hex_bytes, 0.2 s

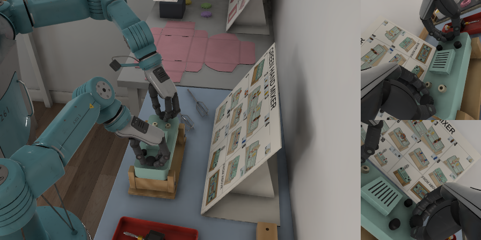R -80 653 614, 1 100 0, 99 -1 -15, 17, tips 10 30 124, 24 62 125, 6 63 125. L -52 652 788, 0 100 0, -72 0 70, 17, tips 19 -29 124, 24 -63 126, 6 -60 125. Base. Camera 768, -1 65 76, 100 1 0

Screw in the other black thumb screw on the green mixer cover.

8038017ED8147F27C3CDF80B7ED8027FA8208038018128077FD8097F77ED7F47A9CCD8008148028007E98047FF7F4806800800800
